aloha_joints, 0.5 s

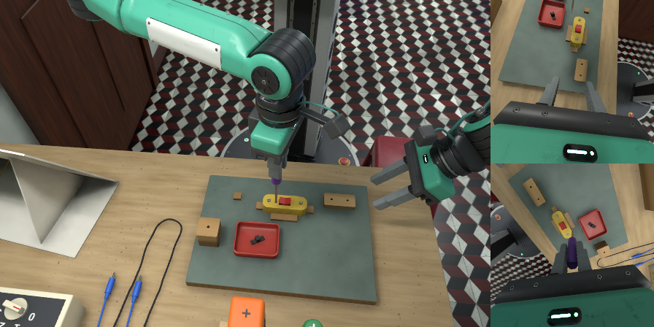R joints 82 2 -90 78 -98 88 -9, 581 112 182, 0 0 -100, 100 -9 0, 16. L joints 37 68 -57 107 -77 51 -58, 517 291 101, 15 -65 -75, -98 -22 0, 46. Torso joints 703. Camera 993 222 700, -59 -24 -77, -33 94 -4
[0.640, 1.193, -0.987, 1.865, -1.349, 0.889, -1.014, 0.42, 1.435, 0.035, -1.574, 1.357, -1.708, 1.533, -0.154, 0.14, 0.703]

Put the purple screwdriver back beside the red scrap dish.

[0.638, 1.195, -0.986, 1.865, -1.347, 0.888, -1.017, 0.42, 1.442, 0.181, -1.561, 1.275, -1.688, 1.520, -0.316, 0.00, 0.703]
